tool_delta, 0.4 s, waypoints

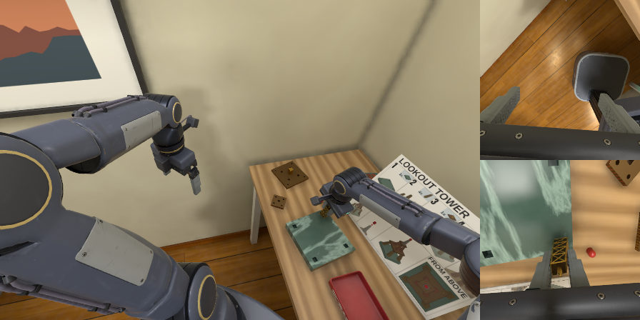R 326 699 438, 6 98 20, -36 -17 92, 20. L -166 472 391, 0 100 0, 82 0 -58, 110. Base. Camera 800, 0 71 71, 100 0 0

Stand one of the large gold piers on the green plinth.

R502498508501500500480 L500500500500500500500 B500500500
